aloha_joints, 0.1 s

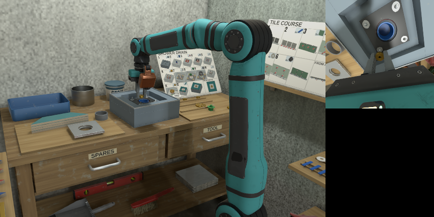R joints -7 2 101 0 76 -164, 673 70 120, 0 0 -100, -17 -98 0, 22. Camera -466 682 517, 79 -51 -34, -53 -85 3
[-0.114, 0.041, 1.770, -0.001, 1.325, -2.854, 0.20]

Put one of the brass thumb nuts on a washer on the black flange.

[-0.114, 0.046, 1.786, -0.001, 1.304, -2.854, 0.12]
